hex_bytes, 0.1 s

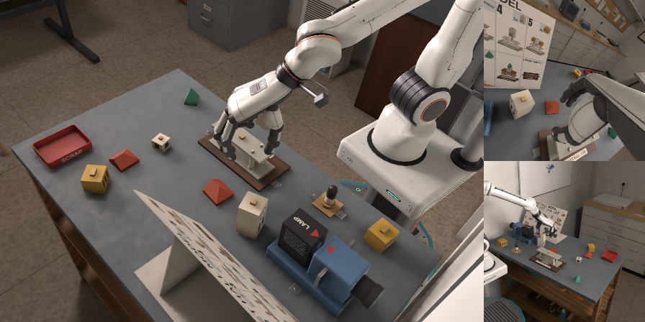R 60 689 675, 4 100 -4, -99 4 -12, 67, tips 21 22 177, 33 111 178, 9 110 178, -14 57 94, -30 55 85. Camera 849, 4 73 68, 100 -6 0

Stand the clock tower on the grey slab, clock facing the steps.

8AC7F780A7EC7F28A3840800800800800800800800800800800800800800800800
